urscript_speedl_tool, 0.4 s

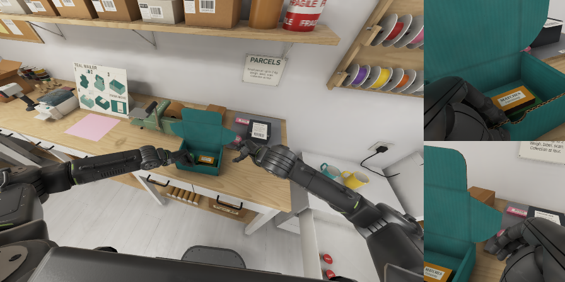R 95 449 325, -55 82 17, 29 0 96, 47, tips 12 9 105, 18 69 106, 3 69 106, -11 69 102, -23 71 92. L -93 557 346, 54 82 -17, -29 -1 -96, 0, tips 15 -32 104, 22 -42 105, 3 -42 104, -11 -41 102, -23 -40 92. Base. Head 6 49. Camera 1483, 0 75 66, 100 0 0

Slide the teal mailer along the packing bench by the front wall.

speedl(in_tool([-0.001, 0.001, 0.000, 0.00, 0.00, 0.00]), a=5) # right
rq_move(104) # right
set_thumb([0.000, 0.000, 0.000]) # right
set_index([0.000, 0.000, 0.000]) # right
set_middle([0.000, 0.000, 0.000]) # right
set_ring([0.000, 0.000, 0.000]) # right
set_little([0.000, 0.000, 0.000]) # right
speedl(in_tool([0.084, 0.004, 0.058, 0.00, 0.00, 0.00]), a=5) # left
rq_move(254) # left
set_thumb([0.000, 0.000, 0.000]) # left
set_index([0.000, 0.003, -0.002]) # left
set_middle([0.002, -0.003, 0.003]) # left
set_ring([0.000, 0.000, 0.000]) # left
set_little([0.000, 0.000, 0.000]) # left
set_base([0.000, 0.000, 0.000])
set_head([0.00, 0.00])
